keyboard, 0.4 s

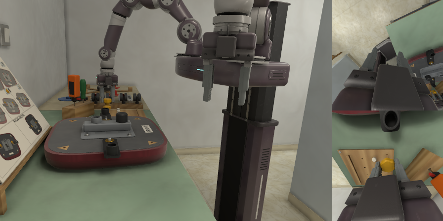R -280 242 1200, -1 100 1, -93 -1 -37, 39. L 121 83 492, 0 100 -1, -93 0 37, 58. Base. Camera 1156, 1 23 97, 100 -4 0

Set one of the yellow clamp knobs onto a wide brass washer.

R> d19 r18 s93 q30 x7
